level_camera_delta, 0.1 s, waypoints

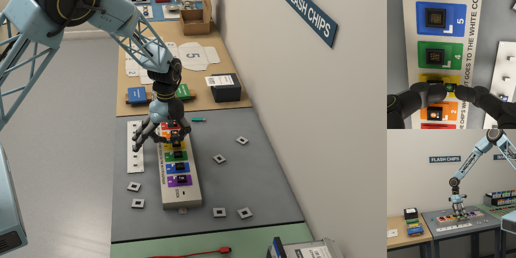R -79 830 974, 1 100 -4, -99 0 -14, 10, tips 0 -19 158, 30 112 167, 0 15 160, -30 112 167. Camera 899, 1 62 78, 100 -1 0

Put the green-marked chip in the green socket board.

R535506460503500500490t500503498i500499501m500497498r500505497
